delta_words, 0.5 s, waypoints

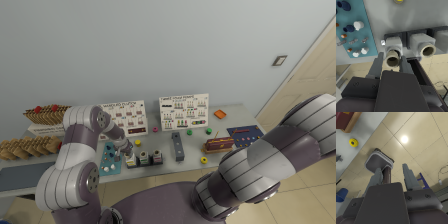R 436 609 204, 0 100 0, 90 0 -44, 53. L -261 756 346, 0 100 -1, 98 0 -18, 43. Base. Camera 910, 0 73 69, 100 0 0

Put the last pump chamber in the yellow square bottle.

R near 1 tipaway 0 L up 12 near 1 tipaway 0 B500500500
